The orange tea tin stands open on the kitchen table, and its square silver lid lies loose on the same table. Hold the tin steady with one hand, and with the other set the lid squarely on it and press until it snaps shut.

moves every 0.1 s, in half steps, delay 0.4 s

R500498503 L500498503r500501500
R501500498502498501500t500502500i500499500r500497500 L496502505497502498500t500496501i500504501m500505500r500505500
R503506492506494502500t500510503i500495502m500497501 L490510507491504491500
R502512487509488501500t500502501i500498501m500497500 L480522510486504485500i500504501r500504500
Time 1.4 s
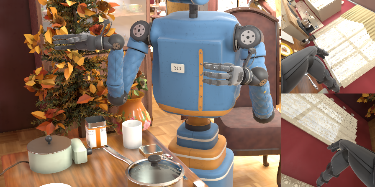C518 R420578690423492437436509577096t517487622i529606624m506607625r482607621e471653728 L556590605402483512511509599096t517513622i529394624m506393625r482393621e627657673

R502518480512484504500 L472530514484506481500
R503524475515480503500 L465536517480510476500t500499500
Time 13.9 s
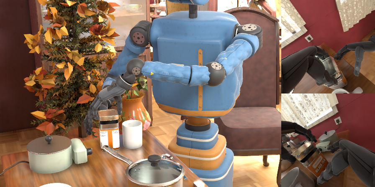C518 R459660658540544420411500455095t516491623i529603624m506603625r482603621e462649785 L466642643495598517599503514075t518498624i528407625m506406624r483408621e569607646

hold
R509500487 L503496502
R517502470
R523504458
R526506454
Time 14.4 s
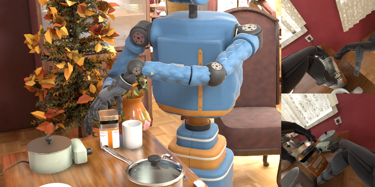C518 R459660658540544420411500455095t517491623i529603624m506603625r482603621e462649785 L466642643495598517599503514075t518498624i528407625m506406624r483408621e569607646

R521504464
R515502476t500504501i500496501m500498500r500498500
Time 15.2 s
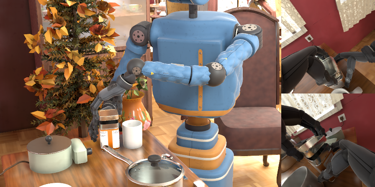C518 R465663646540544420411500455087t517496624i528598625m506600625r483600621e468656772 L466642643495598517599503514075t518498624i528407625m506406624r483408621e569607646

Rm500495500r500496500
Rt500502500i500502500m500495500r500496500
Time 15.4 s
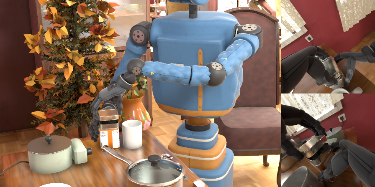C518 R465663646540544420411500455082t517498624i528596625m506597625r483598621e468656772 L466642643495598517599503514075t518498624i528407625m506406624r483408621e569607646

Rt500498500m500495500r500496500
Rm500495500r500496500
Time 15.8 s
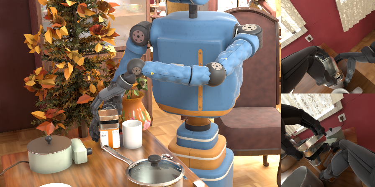C518 R465663646540544420411500455075t517501624i528592625m506591625r483593621e468656772 L466642643495598517599503514075t517498624i528407625m506406624r483408621e569607646

Rt503546493i498473498m500488498r500497500 L506514499e504500498
Rt503542493m500486497 L506520499e504500498
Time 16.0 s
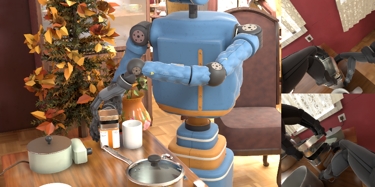C518 R465663646540544420411500455076t517500624i528595625m506589625r483591621e468656772 L466642643495598517599503514075t517498624i528407625m506406624r483408621e569607646

Rt503541493i498474498m500484497r500498500 L503520500e503500500
Ri498473498 L503512502
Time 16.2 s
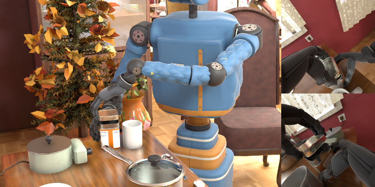C518 R465663646540544420411500455074t517500624i528593625m506588625r484589621e468656772 L466642643495598517599503514075t517498624i528407625m506406624r483408621e569607646

hold
Rt504541493r500494499
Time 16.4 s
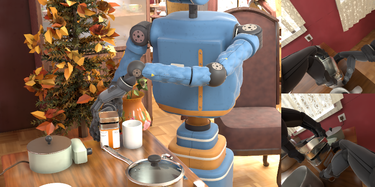C518 R465663646540544420411500455069t516505624i528591625m506589625r484586621e468656772 L466644643495598517599503514075t517498624i528407625m506406624r483408621e569607646

hold
L502500501
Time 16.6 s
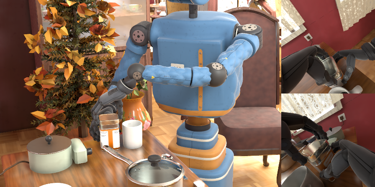C518 R465663646540544420411500455069t516505624i528591625m506589625r484586621e468656772 L466647643495598517599503514075t517498624i528407625m506406624r483408621e570607645

L502508501
L503516502e499502502
L504516501e501498498
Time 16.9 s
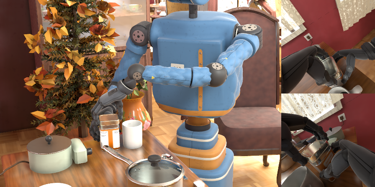C518 R465663646540544420411500455069t516505624i528591625m506589625r484585621e468656772 L466647643495598517599503514075t517498624i528407625m506406624r483408621e570607645

L504514501e500498500
L504518501e499500502
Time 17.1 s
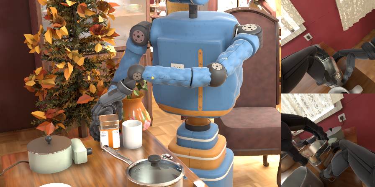C518 R465663646540544420411500455069t516505624i528591625m506589625r484584621e468656772 L466647643495598517599503514075t517498624i528407625m506406624r483408621e570607645

L504520501e499500502
L504520501
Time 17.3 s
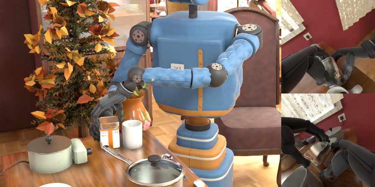C518 R465663646540544420411500455069t516505624i528591625m506589624r484584621e468656772 L466649643494598517599503514075t517498624i528407625m506406624r483408621e570607645

hold
hold
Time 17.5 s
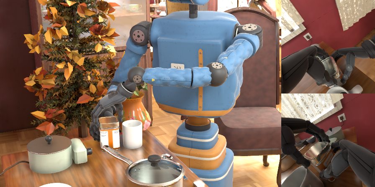C518 R465663646540544420411500455069t516505624i528591625m506589624r484584621e468656772 L466650643494598517599504514075t517498624i528407625m506406624r483408621e570606645

R503494500 L504508501
R503492500 L504500501e501492496
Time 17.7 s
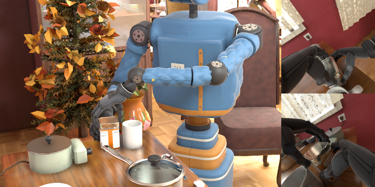C518 R465663646540544420411500455069t516505624i528591625m506589624r484584621e468656772 L466650643494598517599504514075t517498624i528407625m506406624r483408621e570605645

L504496501e502486494
L504492501e500488497
Le500492500
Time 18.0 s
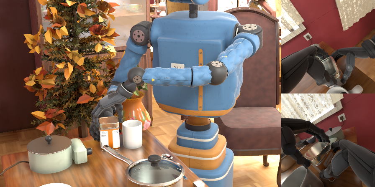C518 R465663646540544420411500455069t516505624i528591625m506589624r484584621e468656772 L466650643494598517599504514075t517498624i528408625m506406624r483408621e570605645

Rt505541493r500497500
hold
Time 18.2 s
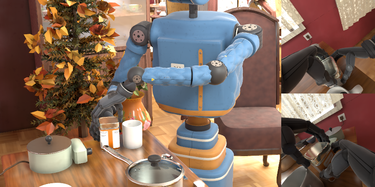C518 R465663646540544420411500455069t516505624i528591625m506589624r484584621e468656772 L466649643495598517599503514075t517498624i528408625m506406624r483408621e570604644

L503496502
Rt504531497i498480500m500488499r500497500 Lt502465497i499519500m500510500r500506500
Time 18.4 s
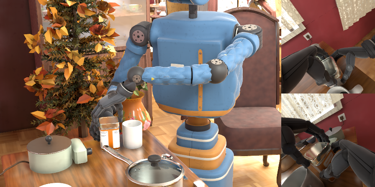C518 R465663645540544420411500455069t516505624i528591625m506589624r484584621e468656772 L466649643495598517599503514075t517498624i528407625m506406624r483408621e570603644

R502498501t501511500i500493500m500496499r500499500 L503498502t500488500i500506500m500504500r500502500
R502500501t500499500i500501500m500501500r500501500 L503500502t500501500i500499500m500499500r500499500e497496500
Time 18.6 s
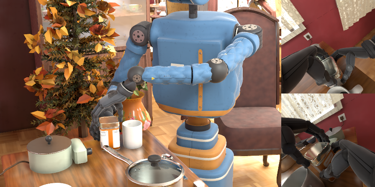C518 R465663645540544420411500455069t516505624i528591625m506589624r484584621e468656772 L466649643494598517599503514075t517498624i528407625m506406624r483408621e570602643

Rt500499500i500501500r500502500 Lt500501500i500499500m500499500r500499500e497494500
Rt500499500i500502500m500502500r500503500 Lt500501500i500498500m500498500r500498500
Rt500499500i500502500m500503500r500503500 Lt500501500i500498500m500498500r500497500
R501498506t500495500i501506500m500508500r499507500 L503494502t500505500i501494500m500494500r499493500
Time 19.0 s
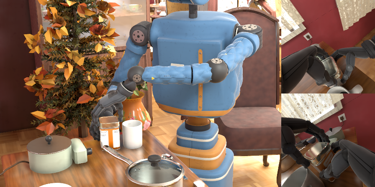C518 R465663645540544420411500455070t516504624i528591625m506589625r484585621e468656772 L466649643494598517599503514076t517499624i528407625m506406624r483408621e570602643

R493494520t501490499i501509500m500512500r499512500 L504474501t500510499i501492500m500492500r499490500e501482496
R480486538r499511500 L508450503499500502500t501508499r499493500e508468489
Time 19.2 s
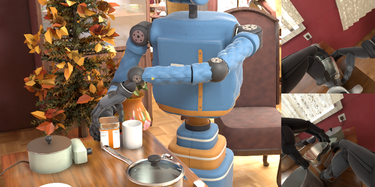C518 R465663645540544420411500455073t516502624i528592625m506590624r484585621e468657772 L466649643495598517599503514079t516501624i528406625m506405624r483407621e570602643

R467476555m500505500r499509500 L520428510490498510500
R457466566e453450562 L535416516482496519500
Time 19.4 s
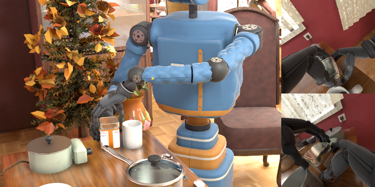C518 R465663645540544420411500455074t516501624i528593625m506590624r484587621e468656772 L466649643495598517599503514080t516501624i528405625m506404624r483406621e570601643

R457460560r500503500e449444557 L549422521482494522500
R459458549e454444546 L556438525484496518500
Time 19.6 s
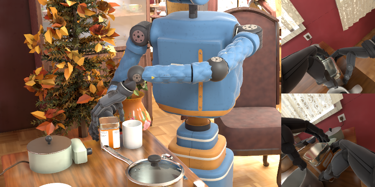C518 R464663647540544420411500455086t516496624i528599625m506597625r483593621e467656774 L466647643495598517599503514091t516506623i529399625m506399625r483399621e571600642

R467464535 L550460524487498515500
R478472524 L539476518490498510500
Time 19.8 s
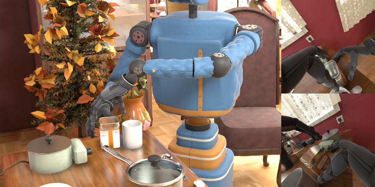C518 R460661653540544420411500455095t517492623i529603625m506602625r483600621e464652780 L468640644491599513599507515096t517510623i529396624m506396624r482396621e574595639

R489484512 L522488511
L508494506499500502500
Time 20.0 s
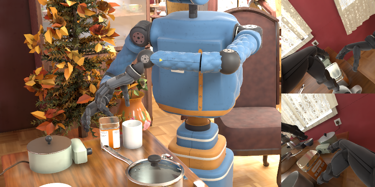C518 R455656660540544420411500455095t517491623i529603625m506602625r482602621e458646787 L473631645482598505597516516096t517511623i529397624m506396624r482396621e582591634

hold
hold
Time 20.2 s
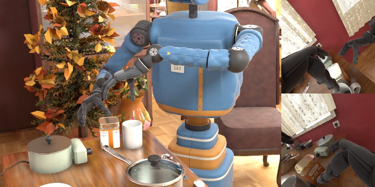C518 R451652664540544420411500455095t517491623i529603625m506602625r482602621e454640792 L478626648476597499596524516096t517511623i529397624m506396624r482396621e588590632

hold
hold
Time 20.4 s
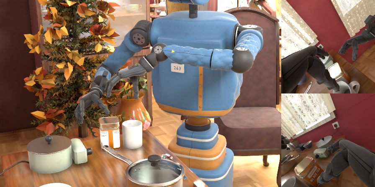C518 R449651666540544420411500455095t517491623i529603625m506602625r482602621e453638793 L480625649474597497595526516096t517511623i529397624m506396624r482396621e591590631

hold
hold
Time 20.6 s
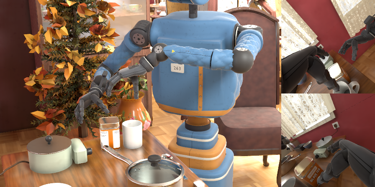C518 R449651666540544420411500455095t517491623i529603625m506602625r482602621e453638793 L480625649474597497595526516096t517511623i529397624m506396624r482396621e591590631

hold
hold
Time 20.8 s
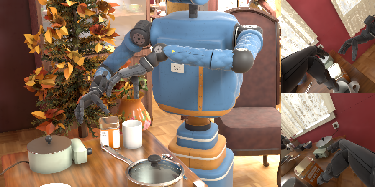C518 R449651666540544420411500455095t517491623i529603625m506602625r482602621e453638793 L480625649474597497595526516096t517511623i529397624m506396624r482396621e591590631

hold
hold
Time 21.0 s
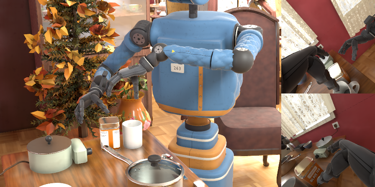C518 R449651666540544420411500455095t517491623i529603625m506602625r482602621e453638793 L480625649474597497595526516096t517511623i529397624m506396624r482396621e591590631

hold
hold
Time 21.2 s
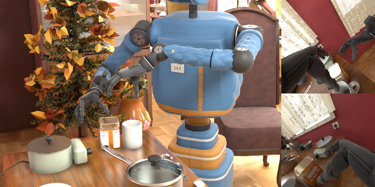C518 R449651666540544420411500455095t517491623i529603625m506602625r482602621e453638793 L480625649474597497595526516096t517511623i529397624m506396624r482396621e591590631

done
